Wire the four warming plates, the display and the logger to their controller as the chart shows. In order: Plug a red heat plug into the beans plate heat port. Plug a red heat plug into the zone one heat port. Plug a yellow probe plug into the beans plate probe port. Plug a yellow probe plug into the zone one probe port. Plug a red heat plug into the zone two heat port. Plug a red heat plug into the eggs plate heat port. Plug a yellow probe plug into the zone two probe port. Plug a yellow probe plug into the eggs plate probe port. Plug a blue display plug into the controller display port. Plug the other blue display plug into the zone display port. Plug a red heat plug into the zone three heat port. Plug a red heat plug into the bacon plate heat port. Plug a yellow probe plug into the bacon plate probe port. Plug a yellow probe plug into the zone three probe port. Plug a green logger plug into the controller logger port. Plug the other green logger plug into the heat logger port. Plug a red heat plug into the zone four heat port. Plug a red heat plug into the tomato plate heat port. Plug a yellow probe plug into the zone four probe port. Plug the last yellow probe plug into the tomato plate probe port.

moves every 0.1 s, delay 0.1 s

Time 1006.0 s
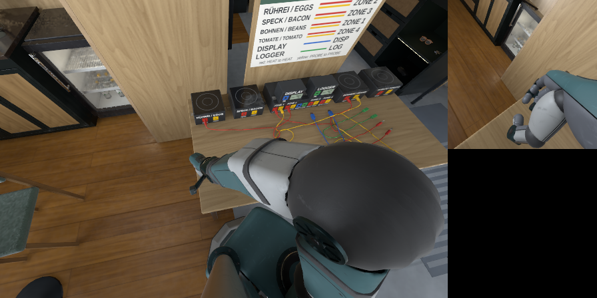C562 R472664310491599495446500584013t517527606i517567607m506543574e524537255 E542562

B533499452
R501499501 B538498444
B544497436
B548497431
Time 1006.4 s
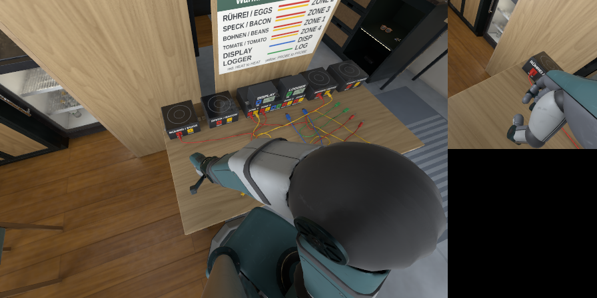C562 R472664310491599495446500584013t517527606i517567607m506543574e525537256 E542562

R502500500 B551497429
B553496424
R501500500 B554496422
B554496424
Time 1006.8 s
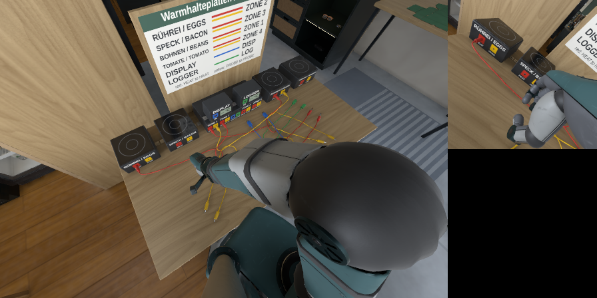C563 R472664310491599495446500584013t517527606i517567607m506543574e525537255 E542562

B553496426
B549497430
B547497435
B542497441
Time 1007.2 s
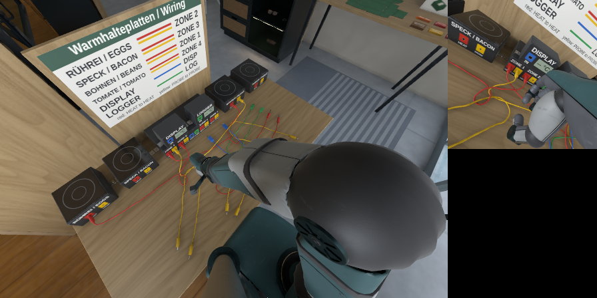C562 R472664310491599495446500584013t517527606i517567607m506543574e525537255 E542562

B536498449
B529498459
B523499468
R499500499 B516499479
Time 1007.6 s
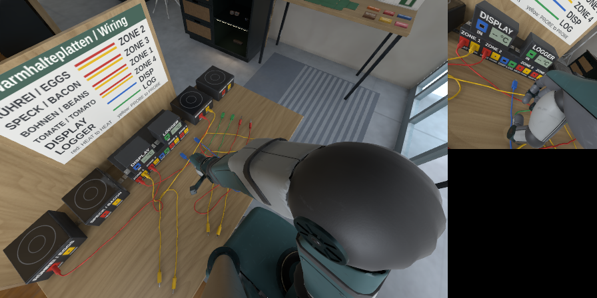C562 R472664310491599495446500584013t517527606i517567607m506543574e524537255 E542562

B508499489
B502499499
B501499508
B503499517
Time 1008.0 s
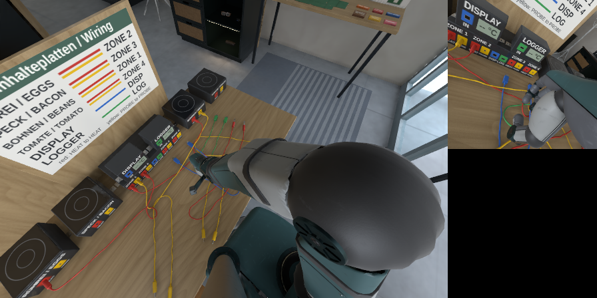C562 R472664310491599495446500584013t517527606i517567607m506543574e525537256 E542562

B506499527
R500500500 B508500536
B509500545
R499500499 B511500552
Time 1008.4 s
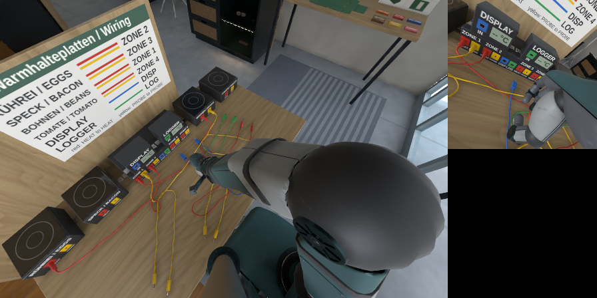C562 R472664310491599495446500584013t517527606i517567607m506543574e525537255 E542562

B513500558
B514500565
B515500571
B516501577
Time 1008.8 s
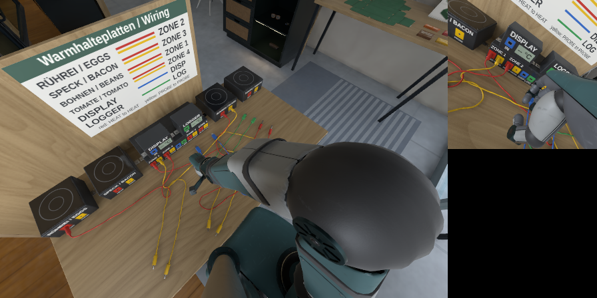C562 R471664309491599495446500584013t517527606i517567607m506543574e525537255 E542562

B517501581
B518501583
B518501585
B518501586
